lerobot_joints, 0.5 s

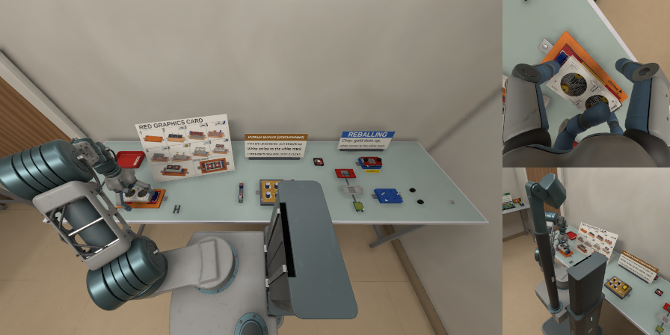R joints -12 65 36 96 0 49 -52, 477 -300 61, 0 1 -100, 100 0 0, 122, tips 0 -71 158, 77 0 157, 0 69 158, 24 0 98. Torso joints 582. Base. Head -90 52. Camera -60 88 747, 0 -62 -79, -100 0 0
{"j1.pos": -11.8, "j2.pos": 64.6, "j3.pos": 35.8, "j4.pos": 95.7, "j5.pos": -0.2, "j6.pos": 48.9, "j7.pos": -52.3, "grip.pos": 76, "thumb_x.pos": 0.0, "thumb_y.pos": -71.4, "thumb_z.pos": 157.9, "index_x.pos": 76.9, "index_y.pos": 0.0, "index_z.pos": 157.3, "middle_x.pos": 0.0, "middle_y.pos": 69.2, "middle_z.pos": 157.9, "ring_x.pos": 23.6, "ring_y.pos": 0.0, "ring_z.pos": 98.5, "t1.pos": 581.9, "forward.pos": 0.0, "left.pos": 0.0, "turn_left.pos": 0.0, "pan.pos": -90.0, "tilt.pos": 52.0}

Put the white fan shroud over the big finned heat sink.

{"j1.pos": -11.8, "j2.pos": 64.6, "j3.pos": 35.8, "j4.pos": 95.7, "j5.pos": -0.2, "j6.pos": 48.8, "j7.pos": -52.3, "grip.pos": 90, "thumb_x.pos": 0.0, "thumb_y.pos": -81.4, "thumb_z.pos": 157.5, "index_x.pos": 77.6, "index_y.pos": 0.0, "index_z.pos": 157.6, "middle_x.pos": 0.0, "middle_y.pos": 80.5, "middle_z.pos": 157.1, "ring_x.pos": 23.5, "ring_y.pos": 0.0, "ring_z.pos": 98.9, "t1.pos": 581.9, "forward.pos": 0.1, "left.pos": 0.0, "turn_left.pos": 0.0, "pan.pos": -90.0, "tilt.pos": 52.0}
